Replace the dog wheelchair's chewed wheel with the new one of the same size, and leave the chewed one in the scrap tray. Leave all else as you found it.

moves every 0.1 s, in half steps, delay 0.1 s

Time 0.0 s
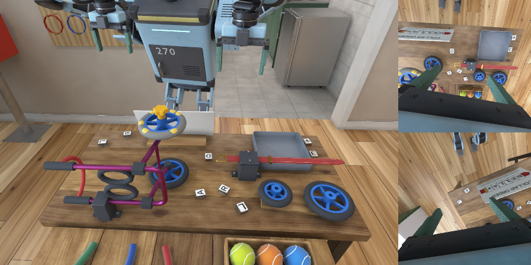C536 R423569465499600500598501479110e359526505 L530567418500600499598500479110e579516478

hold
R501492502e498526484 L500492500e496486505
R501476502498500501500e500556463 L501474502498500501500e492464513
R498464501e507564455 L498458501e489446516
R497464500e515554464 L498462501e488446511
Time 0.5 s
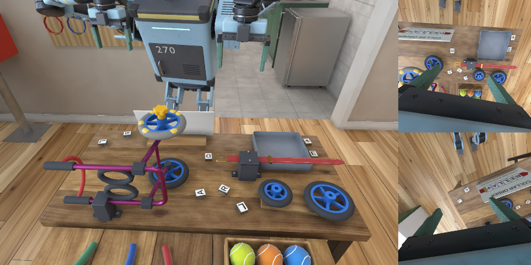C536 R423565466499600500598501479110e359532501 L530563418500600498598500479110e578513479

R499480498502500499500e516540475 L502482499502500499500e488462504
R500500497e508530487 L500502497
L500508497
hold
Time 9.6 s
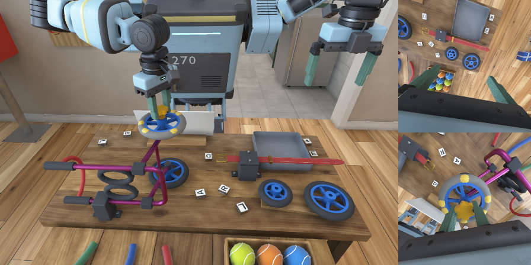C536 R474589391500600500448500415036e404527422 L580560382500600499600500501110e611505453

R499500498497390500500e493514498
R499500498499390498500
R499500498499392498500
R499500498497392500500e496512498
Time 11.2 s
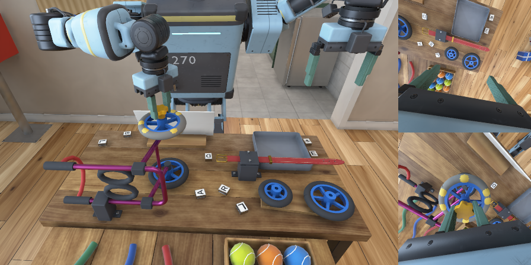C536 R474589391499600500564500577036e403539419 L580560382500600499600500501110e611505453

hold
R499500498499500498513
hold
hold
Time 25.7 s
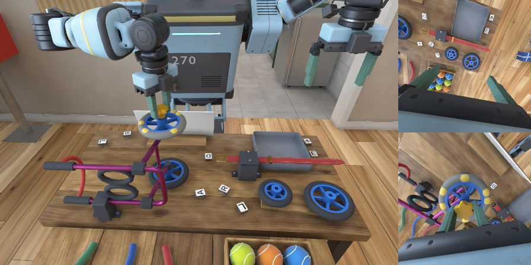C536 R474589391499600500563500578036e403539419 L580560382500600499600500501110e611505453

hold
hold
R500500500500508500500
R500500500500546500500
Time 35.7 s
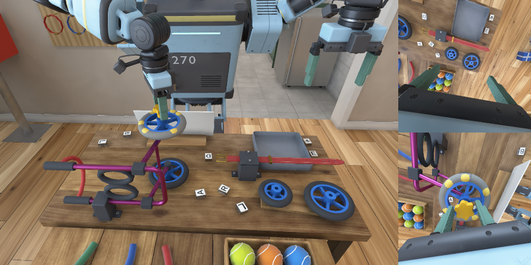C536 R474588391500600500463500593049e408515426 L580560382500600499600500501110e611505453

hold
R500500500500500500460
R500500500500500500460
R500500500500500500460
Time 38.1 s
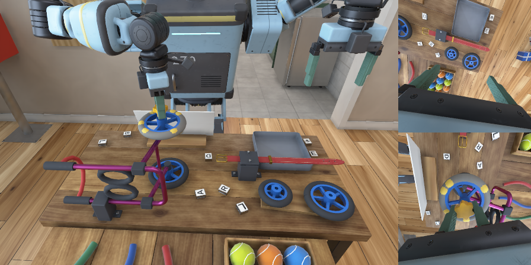C536 R474588391499600501538501408036e403532421 L580560382500600499600500501110e611505453

R501492502499396498500e497506500
R501492502499396498500e497506500
R501492502499396498500
R500494500499420498500
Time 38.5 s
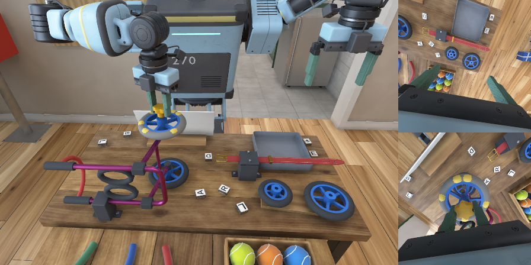C536 R474587391500600500592500461036e403535420 L580560382500600499600500501110e611505453

R498504501500460500500
hold
R500502500
hold
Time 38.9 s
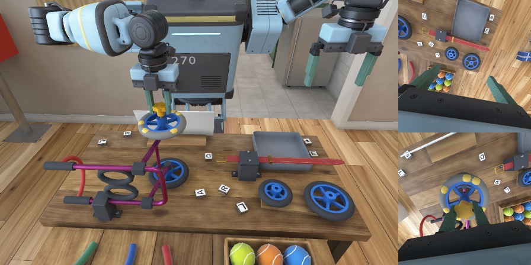C536 R474587391500600500599500487036e402536420 L580560382500600499600500501110e611505453

R500492500 L499500508500500500494
R500476500 L497502520e520512510
R494460502 L497500530500500500490e528518514
R485450506 L497502537
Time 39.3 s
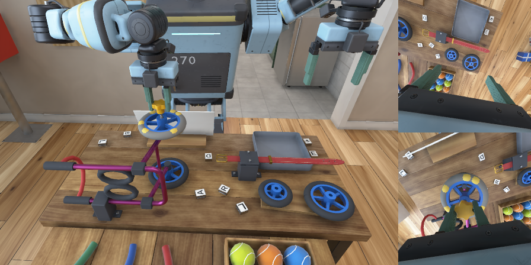C536 R474584391500600500599500486036e402535420 L580560385501600499600499501098e613506454

R460456510 L496502538500500500493
R431470514 L494500539
R410486520 L493500538501500502493
R403492520e421506549 L493500538
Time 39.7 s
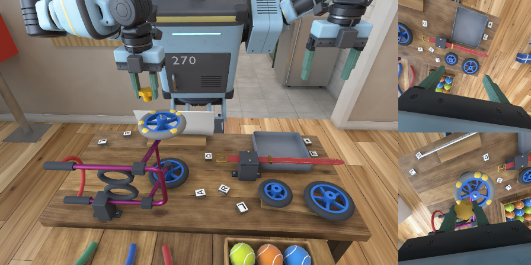C536 R463576393501600500599499486036e396532424 L579561393500600499600500501083e618507459

R401494521e422506553 L496502538502500499492
R404494522e427510557 L497502537
R404496522e431514559 L496502538501500502493
R404496522500500503500e437516562 L496500538501500502500
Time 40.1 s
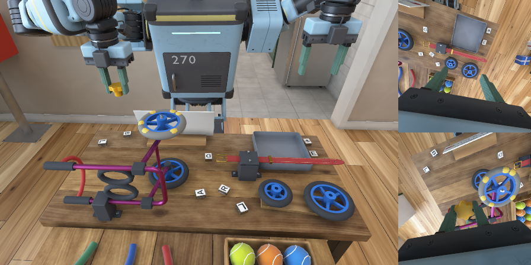C536 R445575397501600500599499486036e379534435 L578561400501600499600499501074e621507464

R408494521e448516561 L496502538500500500493
R419494518e455516556 L495502536
R435496513e466512545 L495502536503500500495
R454498509 L497500532
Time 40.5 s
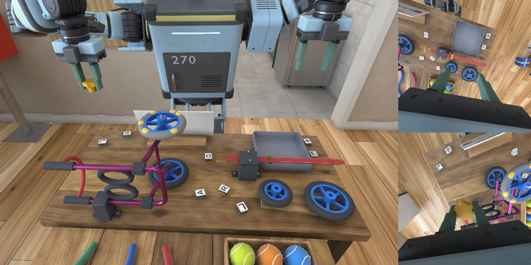C536 R424574402500600500599500487036e367538448 L577562409500600499600500501055e624509470

R474496505 L498498521500500500500
hold
hold
hold
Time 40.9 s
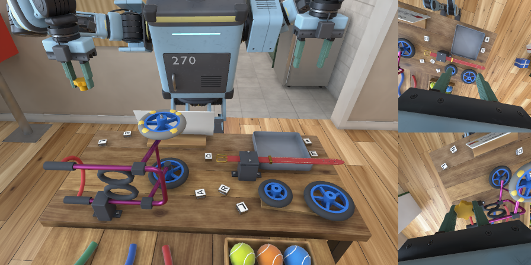C536 R419573403500600500599500486036e364539453 L577561413500600500600500501055e626510472

L500500500
hold
L502498503500498500500
L505498504500494500500
R500500500 L508498504500492500500
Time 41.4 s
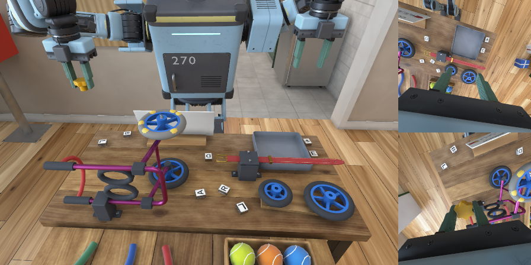C536 R419573403500600500599500487036e364539453 L577561413500600500600500501055e626510472

L511496504499492498500
L513496508497490500500e505498516
L514494509498486501500e506496521
L517494510498484501500e506498521
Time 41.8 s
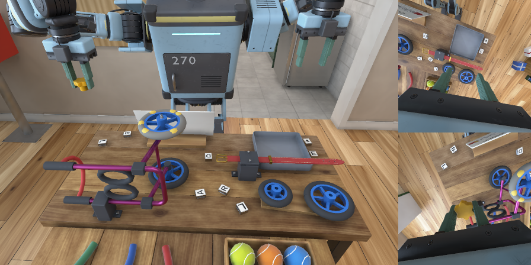C536 R419573403500600500599500487036e364539453 L579561414501600499600499507055e627510475

L518494511500484500500e506502521
L520494513500482500500e507502522
L521492514498480501500e509504526
L522492516497478500500e509504528
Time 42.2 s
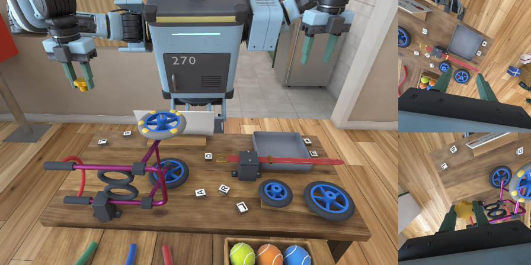C536 R419573403500600500599500487036e364539453 L583560416500600499598500520055e629510479

L523496518498476501500e509506528
L522496519500476503500e510508530
L522494519498474504500e511510532
L521496522498472504500e511512532
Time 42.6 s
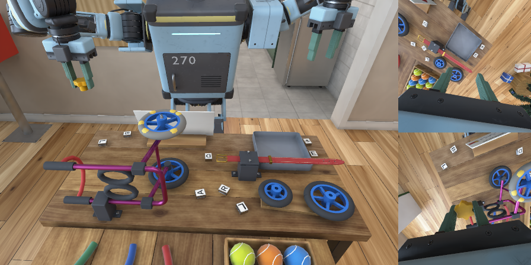C536 R419573403500600500599500487036e364539453 L588558420499600497593502537055e631512486

L521496522498472504500e511512534
L520500523501472504500e509514533
L520502523501470504500e511520532
L518500524499470506500e512522533
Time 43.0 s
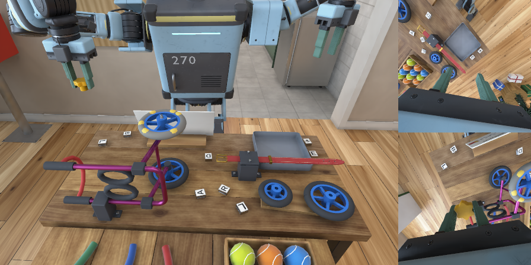C536 R419573403500600500599500487036e364539453 L592557425497600495583506555055e633515493

L515502524500470507500e514524532
L514504525502470509500e513526530
L510506523502470509500e513530528
L507508522502470509500e512532526
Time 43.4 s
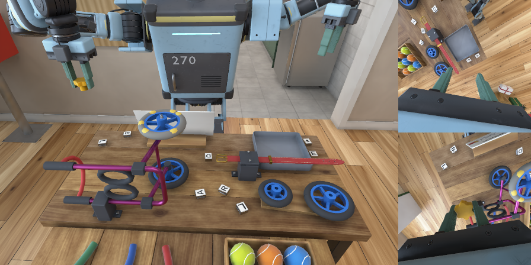C536 R419573403500600500599500487036e364539453 L596558430492599494568510573055e636520500

L504510522503470510500e512532523
L501510522503472510500e512534519
L499508518503472510500e512536516
L496512518504472512500e510538513
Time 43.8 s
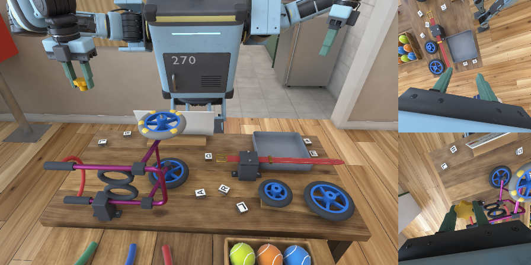C536 R419573403500600500599500487036e364539453 L597560435486599492549514586055e638527505

L492510516506474511500e510538507
L489512516506476511500e510538503
L488512514506476511500e508538501
L487510512507476510500e508538494
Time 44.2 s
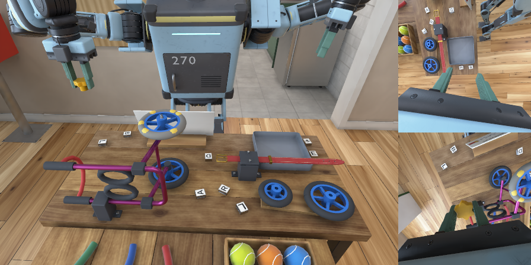C536 R419573403500600500599500487036e364539453 L595562438479597492530515594055e641536507

L483510510509478508500e509536488
L480508510508480507500e508534487
L479508508508482507500e506532481
L476508508508482507500e506532481
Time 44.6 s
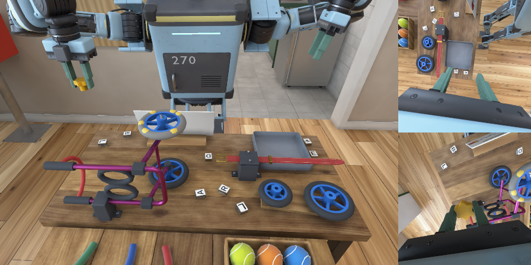C536 R419573403500600500599500487036e364539453 L592564441474596492512511599055e642543505

L476506508508482504500e504524479
L478504507508482501500e505520476
L478504507508484501500e502516473
L478502507507484500500e504514472
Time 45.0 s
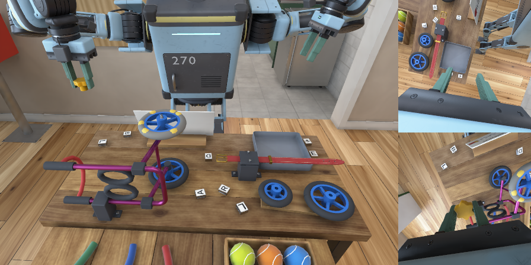C536 R419573403500600500599500487036e364539453 L587566442471596494498506600055e643549501

L478502507506484498500e501508472
L478500507506486495500e500504473
L480500507506486495500
L483500508506484495500
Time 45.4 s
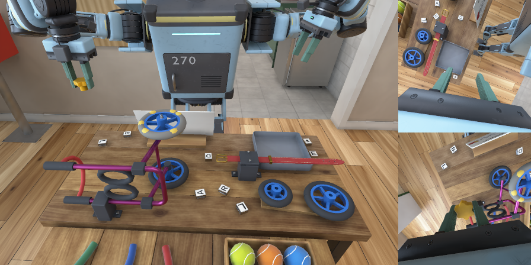C536 R419573403500600500599500487036e364539453 L582566444473596496487501599055e643551495

L483498508505484494500
L485498506506484491500e496490471
L483496498502494486500
L478496474496522485500
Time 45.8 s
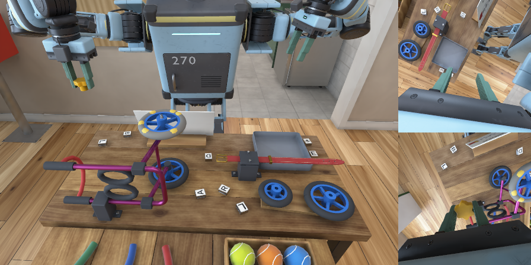C536 R419573403500600500599500486036e364539453 L579566445479598497475498597055e643550488

L473500453495548486500
L467500442494562489500
L464502442493564490500e473472423
L459504445493564490500
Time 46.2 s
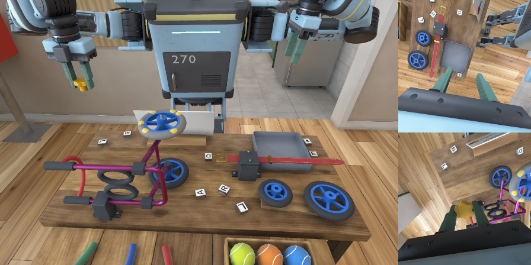C536 R419573403500600500599500487036e364538453 L573566437488599499503502600055e639549469

L456504448494564492500
L453508453495560494500e466456448
L453514457496556495500
L453512460496554495500
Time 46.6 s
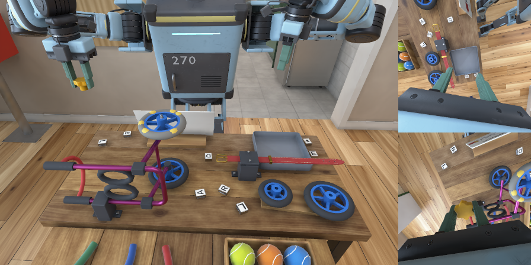C536 R419573403500600500599500486036e364539453 L564567426494600500548503588055e632542455

L452518466499552496500
L452514469498550497500
L451514471498546497500
L454516475499544498500
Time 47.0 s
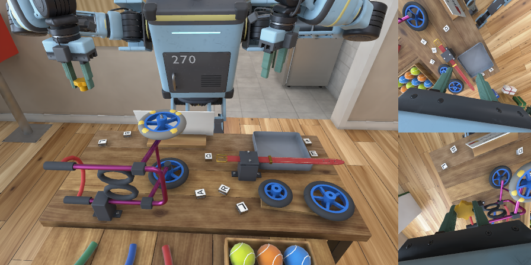C536 R419573403500600500599500487036e364538453 L554570418497600500578502563055e623541443

L456516481499542498500
L458516484499538498500
L461514484499534498500
L463514487500532500500
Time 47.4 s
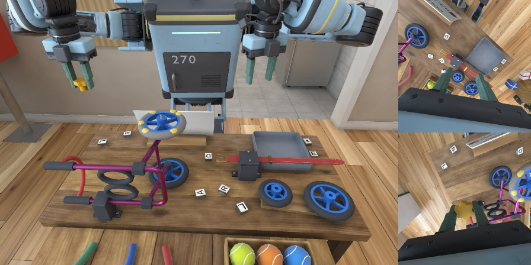C536 R419573403500600500599500487036e364538453 L544573413499600500593501536055e615542434

L464512489500528500500
L468510491500524500500
L472510493500522500500
L476510495500520500500
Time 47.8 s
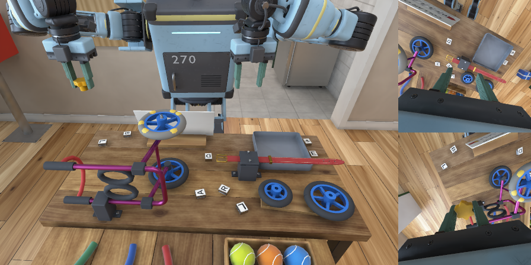C536 R419573403500600500599500487036e364538453 L537576410500600500599500515055e608543429

L480508497500516500500
L486504498500512500500
L490504497500508500500
L493502498500504500500e492508493
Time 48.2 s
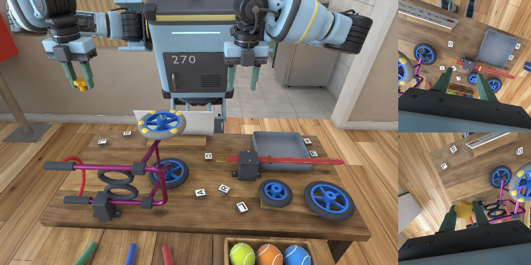C536 R419573403500600500599500487036e364538453 L532578410500600500600500503055e604544426

hold
hold
hold
hold
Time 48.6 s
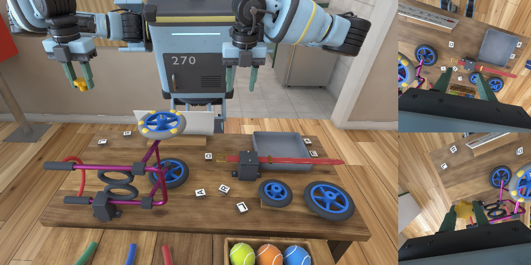C536 R419573403500600500599500487036e364539453 L531578409500600500600500501055e603545425

L485502496e489486496
L467500492e476470491
L446498485e456456485
L429496478e439460478
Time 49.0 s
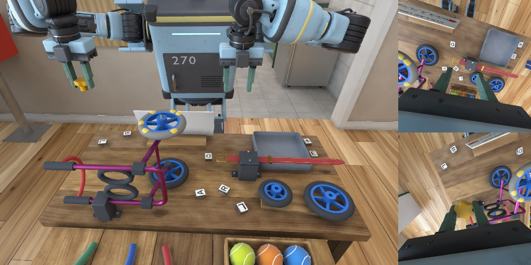C536 R419573403500600500599500487036e364539453 L528578408500600500600500501055e601542424

L416496475e422472473
L410498472
L407498472497502500500
L405500473
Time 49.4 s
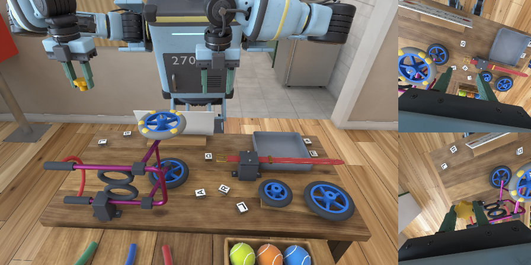C536 R419573403500600500599500486036e364539453 L511577403500600501600500501055e585536419

L405498473
L407496472
L406498470
L410500472
